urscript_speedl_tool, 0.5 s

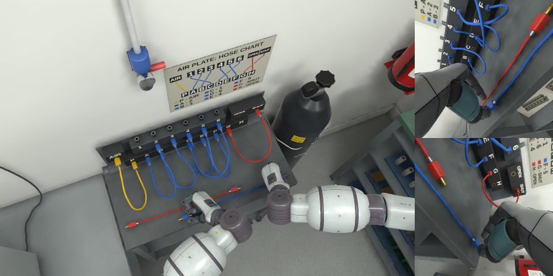R 313 1259 391, 53 80 27, -38 -5 92, 7, tips 21 39 153, 24 78 155, 8 54 93. L -38 1257 246, -56 81 -19, 39 5 -92, 7, tips 22 -39 154, 24 -78 155, 9 -54 93. Base. Camera 2059, 2 92 40, 100 -2 0

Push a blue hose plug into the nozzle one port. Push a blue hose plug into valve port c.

speedl(in_tool([0.013, 0.000, 0.016, -0.01, 0.02, -0.01]), a=5) # right
rq_move(240) # right
set_thumb([0.000, 0.000, 0.000]) # right
set_index([0.000, 0.000, 0.000]) # right
set_middle([0.000, 0.000, 0.000]) # right
speedl(in_tool([0.014, 0.003, 0.016, 0.00, 0.00, 0.00]), a=5) # left
rq_move(240) # left
set_thumb([0.000, 0.000, 0.000]) # left
set_index([0.000, 0.000, 0.000]) # left
set_middle([0.000, 0.000, 0.000]) # left
set_base([0.000, 0.000, 0.000])
